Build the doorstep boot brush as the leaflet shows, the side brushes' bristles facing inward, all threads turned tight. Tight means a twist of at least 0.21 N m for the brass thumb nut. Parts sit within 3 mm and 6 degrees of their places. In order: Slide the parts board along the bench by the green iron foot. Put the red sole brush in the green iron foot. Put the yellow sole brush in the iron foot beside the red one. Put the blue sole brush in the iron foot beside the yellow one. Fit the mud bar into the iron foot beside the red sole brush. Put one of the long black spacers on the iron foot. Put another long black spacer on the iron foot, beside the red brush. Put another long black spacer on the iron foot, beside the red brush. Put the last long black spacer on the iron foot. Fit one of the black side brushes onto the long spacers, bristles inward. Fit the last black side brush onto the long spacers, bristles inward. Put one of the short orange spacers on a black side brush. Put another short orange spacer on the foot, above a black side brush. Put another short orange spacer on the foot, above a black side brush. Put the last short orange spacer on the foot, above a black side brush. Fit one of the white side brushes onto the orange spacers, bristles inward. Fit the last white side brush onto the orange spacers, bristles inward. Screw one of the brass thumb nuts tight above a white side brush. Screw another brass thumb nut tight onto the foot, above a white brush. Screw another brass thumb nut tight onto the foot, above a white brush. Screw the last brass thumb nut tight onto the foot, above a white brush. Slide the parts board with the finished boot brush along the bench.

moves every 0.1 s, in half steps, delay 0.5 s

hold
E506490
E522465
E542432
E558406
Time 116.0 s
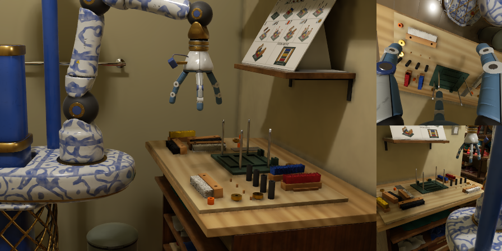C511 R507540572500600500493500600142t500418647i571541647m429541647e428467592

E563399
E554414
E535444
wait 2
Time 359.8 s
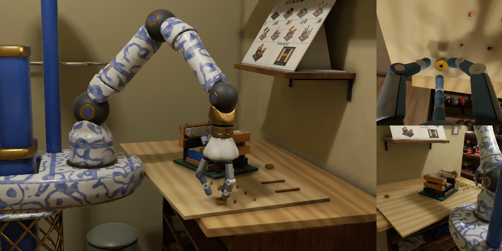C511 R523593527500600500600500494037t500473647i523513647m478514646e479486579

Rt500506500i495498500m504498500
Rt500503500i495498500m504498500
Rt500502499i498499499m501499499
Rt500505497i494496497m506496497
Rt500509495i490494494m511493494
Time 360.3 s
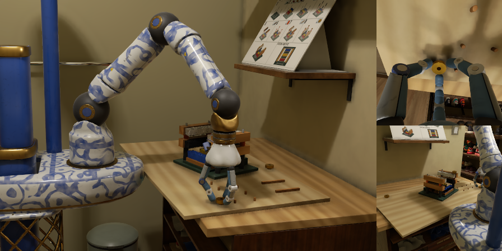C511 R524597527500600500600500494028t500478647i519511647m481511647e481488578

R500496502500498500500t500511495i488493493m513492493
R501480506500492500500t500510496i488493494
R504462517500480500500
R513454544500450500500
R522452571500420500500i489494495
R528450590500398502500
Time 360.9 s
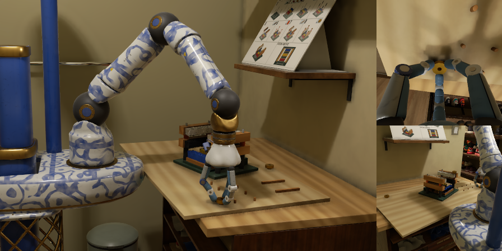C511 R524597527500600500600500494024t500481646i517510646m482511646e481488578

R531448598500386502500e462474528
R532446601500382500500e465476526
R532446603502382500500
R530446600502384500500
R532448603502384500500
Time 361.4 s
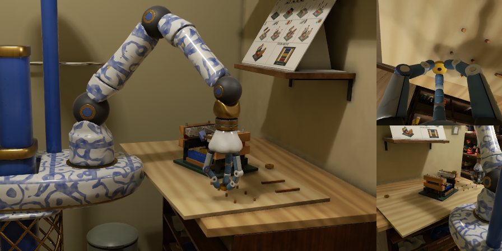C511 R527589535500600500596500528023t500481646i517509646m482511646e475483581

R532448603500382500500
R532448601500382500500
R532446601502384500500
R530448600502386500500
R528454590502394500500
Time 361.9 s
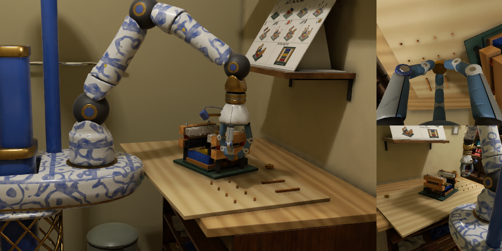C511 R535573564500600500513500599023t500481646i517510646m482511646e464476588

R523462577502410500500
R516482552502440500500
R509502529500468500500t500509496i488495494
R503508510500486500500
hold
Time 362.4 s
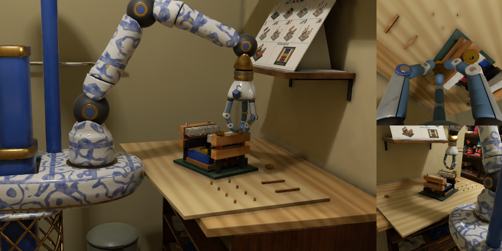C511 R543560591500600499420500561023t500481646i517510646m482511646e465476591

hold
hold
R500512498504502498500
R498524496506500499500
R498528496
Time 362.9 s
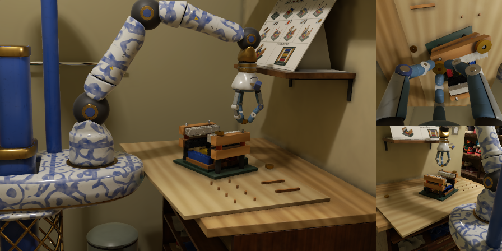C511 R546557601500600499403500525023t500481646i516510646m482511646e467477592

R498522500502500500500e503504506
R500512500
R500504500
hold
hold
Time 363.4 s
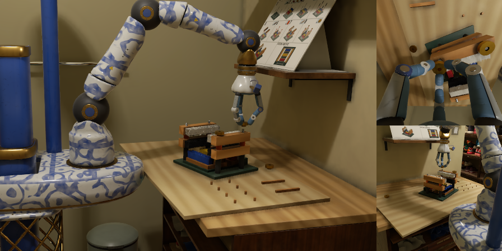C511 R546560600500600502403500525023t500481646i516510646m482510646e467478591

R500500500498546500500t500510496i487493494m515491493
R500500500494594501500i486493493m516491492
R500500500496616502500t500510496m516490492
R502500500498616502500m515490492
R502500500500616500500
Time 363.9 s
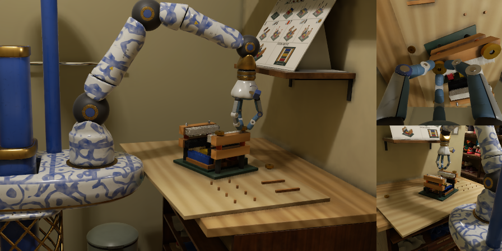C511 R546563600500600503403499525023t500482646i516510646m482511646e467478592

R502500500500616500500
R502500500500616500500
R502500500500616500500e501504524
R502500498500616500500
R502502498500616500500i483495492m513489492
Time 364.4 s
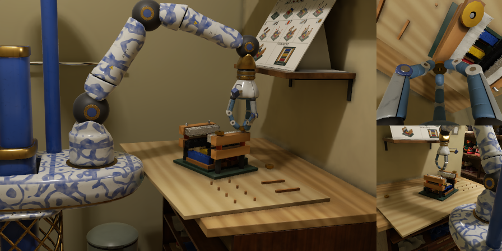C511 R546563600500600500464500593023t500482646i517510646m483511646e467478596

R502502498500618500500
R502500498498618502500
R502502498500616502500
R502502498500616500500e503508527
R502500496498618500500t500512495i483496493m512490493
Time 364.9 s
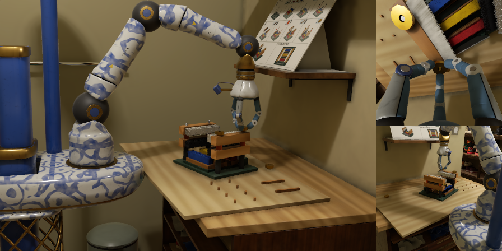C511 R545563600500600500554500584023t500482646i518509646m484511646e467479600

R502502496498618500500
R502502496500616500500
R500502496500616500500
R500502496498616500500
R500502496498616500500e502514534
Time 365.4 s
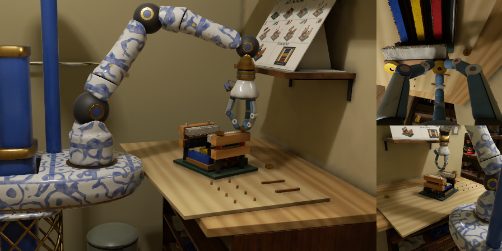C511 R545563601499600500599500485023t500481647i518509646m483510645e467481608

R501502494498618500500
R500502496498618500500
R498502496500616500500
R498502496500616500500
R498502496500616502500e508524535
